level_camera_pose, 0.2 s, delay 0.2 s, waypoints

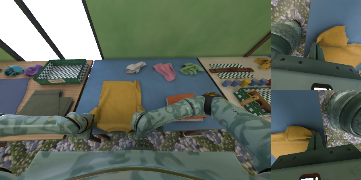R 27 553 136, -1 98 19, 3 19 -98, 2. L -239 554 134, -1 98 20, -3 -20 98, 2. Base. Head 0 54. Camera 1368, 0 81 58, 100 0 0
R507638284499598519503519402002 L440638283499598520497480598002 B500500500 E500500

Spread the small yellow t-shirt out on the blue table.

R507639284499598519503519402000 L440639283499598519497481598000
